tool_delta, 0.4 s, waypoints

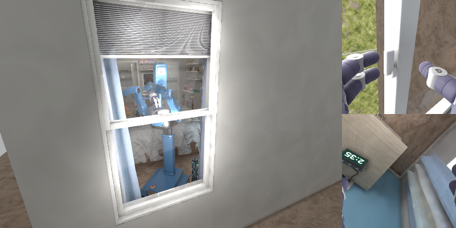R -524 458 1463, 0 100 0, 92 0 -39, 126, tips 0 -75 146, 12 74 147, -12 74 147. L -107 274 1118, 29 62 -73, -24 78 57, 50, tips 0 34 146, 12 -32 147, -12 -32 147. Camera 1700, -1 27 96, 100 3 0

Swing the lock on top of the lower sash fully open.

R500500500500500500500 L509490525503504504501t500500500i500500500m500500500
